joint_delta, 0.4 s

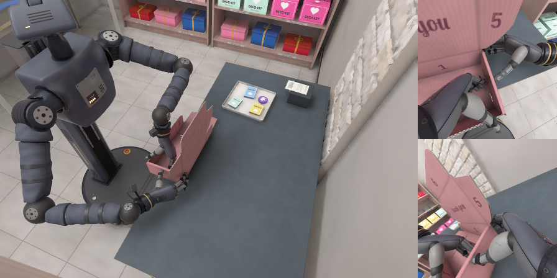R joints 21 47 -32 93 125 -41 -3, 522 -140 75, -19 94 -29, 97 22 7, 84, tips 21 0 126, 21 99 125, 4 99 125, -13 100 122, -28 98 106. L joints 71 20 -88 105 61 -64 101, 433 -109 51, -41 -50 -76, -90 6 44, 94, tips 13 9 124, 21 -101 125, 4 -100 125, -12 -99 121, -28 -96 107. Torso joints 640. Base. Camera 833 -561 987, -21 57 -80, 93 36 1

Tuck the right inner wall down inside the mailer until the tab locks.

R502504492507495510519505t499494499i500499500m500500500r500500500l500502500 L496499499494504506491485t502495502i500500501m500500500r499500500l500499499 B500500500
